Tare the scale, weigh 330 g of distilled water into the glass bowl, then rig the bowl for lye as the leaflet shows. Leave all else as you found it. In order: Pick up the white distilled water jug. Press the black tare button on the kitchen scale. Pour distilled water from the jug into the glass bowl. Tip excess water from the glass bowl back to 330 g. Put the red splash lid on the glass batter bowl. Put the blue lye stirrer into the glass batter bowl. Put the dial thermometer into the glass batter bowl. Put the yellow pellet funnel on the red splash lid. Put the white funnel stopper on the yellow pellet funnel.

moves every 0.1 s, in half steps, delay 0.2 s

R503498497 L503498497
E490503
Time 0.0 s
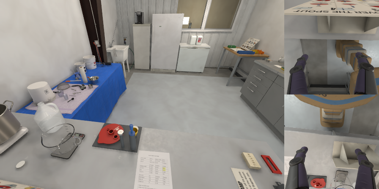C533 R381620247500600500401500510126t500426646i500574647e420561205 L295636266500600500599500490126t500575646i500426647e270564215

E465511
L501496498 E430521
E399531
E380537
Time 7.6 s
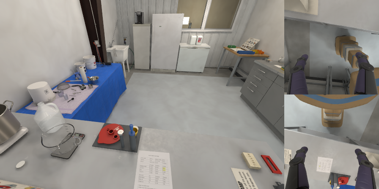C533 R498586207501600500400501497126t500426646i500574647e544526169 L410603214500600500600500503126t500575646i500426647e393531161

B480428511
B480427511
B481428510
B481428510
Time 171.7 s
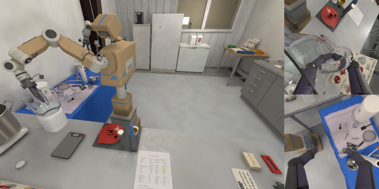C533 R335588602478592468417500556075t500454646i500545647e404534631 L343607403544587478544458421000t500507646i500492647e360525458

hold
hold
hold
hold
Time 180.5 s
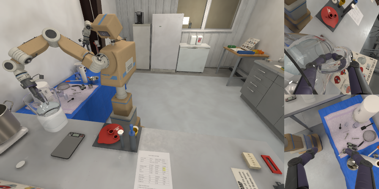C533 R335588602478592468417500556075t500454646i500545647e404534631 L343607403544587478544458421000t500507646i500492646e360525458

hold
hold
hold
hold
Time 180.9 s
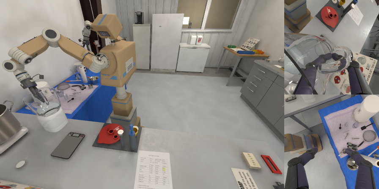C533 R335588602478592468417500556075t500454646i500545647e404534631 L343607403544587478544458421000t500507646i500492646e360525458

hold
hold
hold
hold
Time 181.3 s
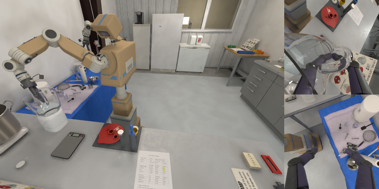C533 R335588602478592468417500556075t500454646i500545647e404534631 L343607403544587478544458421000t500507646i500492646e360525458

hold
hold
hold
hold
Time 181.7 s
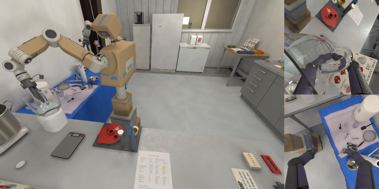C533 R335588602478592468417500556075t500454646i500545647e404534631 L343607403544587478544458421000t500507646i500492646e360525458

hold
hold
hold
hold
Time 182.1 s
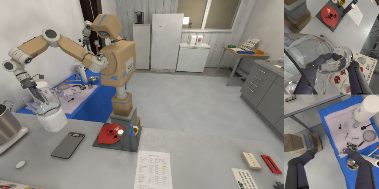C533 R335588602478592468417500556075t500454646i500545647e404534631 L343607403544587478544458421000t500507646i500492646e360525458

hold
hold
hold
hold
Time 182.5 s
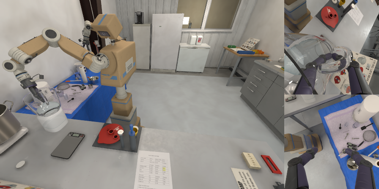C533 R335588602478592468417500556075t500454646i500545647e404534631 L343607403544587478544458421000t500507646i500492646e360525458

hold
hold
hold
hold
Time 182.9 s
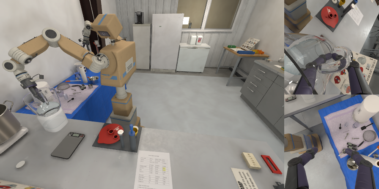C533 R335588602478592468417500556075t500454646i500545647e404534631 L343607403544587478544458421000t500507646i500492646e360525458

hold
hold
hold
hold
